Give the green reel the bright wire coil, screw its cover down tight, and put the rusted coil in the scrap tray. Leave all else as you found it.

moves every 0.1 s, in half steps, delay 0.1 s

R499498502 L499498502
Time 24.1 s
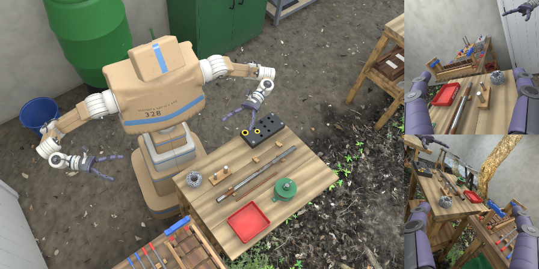C559 R408819400599507490494457410126t500426646i500574647e323838456 L537816452441507419426537557126t500575646i500426647e562843552

R499494502 L499494502
R501486503e504494498 L499486502e500490500
R501474503e505484496 L499476502e500478500
R499464502e504472498 L501464503e497466501
R498456503e504464498 L500456504e500458500
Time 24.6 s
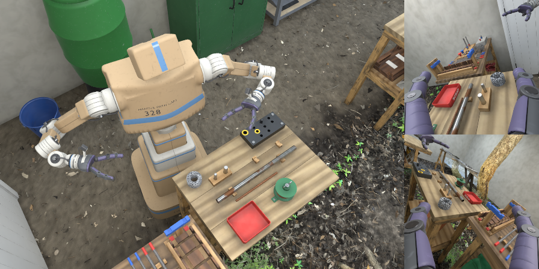C559 R409816400599507490494457410126t500426646i500574647e324837456 L537813452441507419426536557126t500575646i500426647e562841552

R498448503e503460495 L498448503e503454499
R499442502e502458492 L499442502e506452497
R500448500e501458494 L500448500e504454498
R501452503e501456498 L499452502e500456500
R501452503e501458498 L499452502e500456500
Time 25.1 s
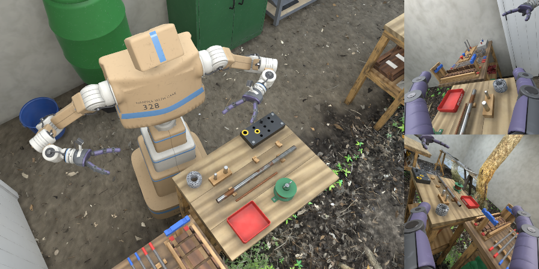C559 R409803400599507490494457410126t500426646i500574647e324827454 L537800452441507419426536557126t500575646i500426647e563829551

R498454503e501458498 L498454503e500456500
R499454502e501458498 L501454503e500456500
R499454502e501458498 L501454503e500456500
R499452502e501458498 L499452502e500456500
R499454502e501460498 L499454502e500458500
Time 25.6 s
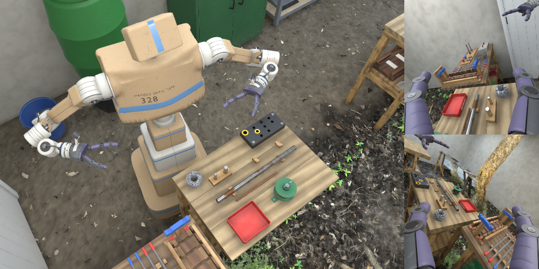C559 R409792400599507490494457410126t500426646i500574647e325816454 L537789452441507419426536557126t500575646i500426647e563818551

R499456502e503460499 L499456502e500458500
R499458502e502460501 L499458502e497458501
R499456502e502458501 L499456502e497456501
R501452503e501456498 L500452504e500456500
R500454504e501458498 L500454504e500456500
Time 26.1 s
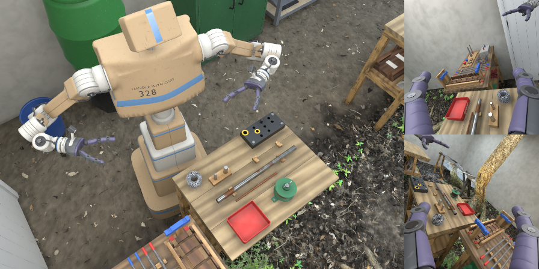C559 R408781400599507490494457410126t500426646i500574647e325805454 L537778452441507419426536557126t500575646i500426647e563807551

R498456503e503460499 L499456502e500458500
R499452502e501458498 L499454502e500456500
R499454502e501458498 L499454502e500458500
R499458502e503460499 L498456503e497458501
R498466503e504462505 L498464503e494460503
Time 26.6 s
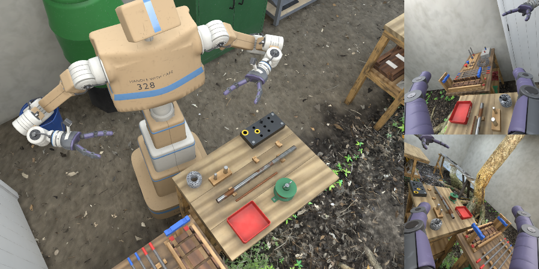C559 R409769400599507490494457410126t500426646i500574647e325794453 L537767452441507419426536557126t500575646i500426647e563795551

R500476504e502472504 L499476502e494472503
R500486504
hold
R499496502
hold
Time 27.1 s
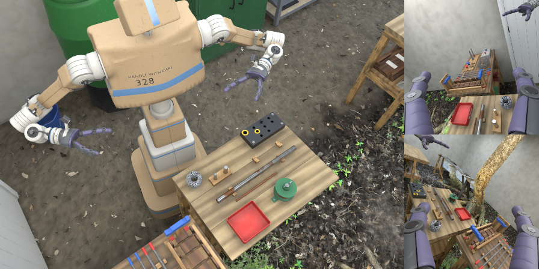C559 R409766400599507490494457410126t500426646i500574647e326789454 L537763452441507419426536557126t500575646i500426647e562790552

L500496504
hold
B500501495
B499503483
B497505468
B496507454
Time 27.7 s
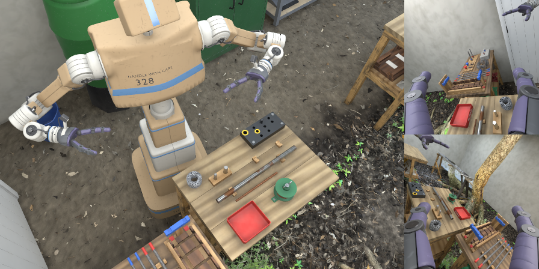C559 R406766401599507487491457410126t500426646i500574647e326788456 L536763450439507421428536559126t500575646i500426647e563790550

B496509443
B495511434
B494512427
B494513422
B495513422
